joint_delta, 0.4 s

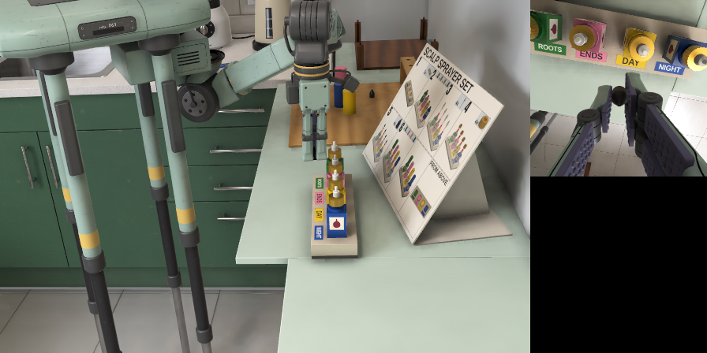R joints 43 117 78 75 -115 -107 74, 271 -537 1066, -1 1 -100, -32 -95 -1, 12. Torso joints 604. Base. Camera -245 -1577 1585, 33 83 -44, 91 -40 -7

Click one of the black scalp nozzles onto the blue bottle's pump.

R687494584198578469643488 T499 B500500500
